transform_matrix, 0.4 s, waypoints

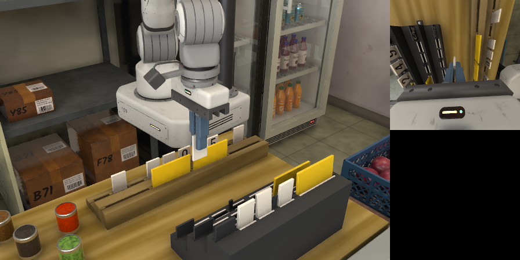R 336 473 169, 0 0 -100, -11 -99 0, 4. Base. Camera 787 950 558, -59 -64 -49, -73 68 -1
matrix: 0.994 -0.106 0.005 0.336 -0.106 -0.994 -0.002 0.473 0.005 0.001 -1.000 0.169; gripper: 0.004
base: 0.000 0.000 0.000

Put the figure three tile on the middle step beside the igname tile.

matrix: 0.994 -0.105 0.004 0.300 -0.105 -0.994 0.006 0.585 0.004 -0.006 -1.000 0.161; gripper: 0.000
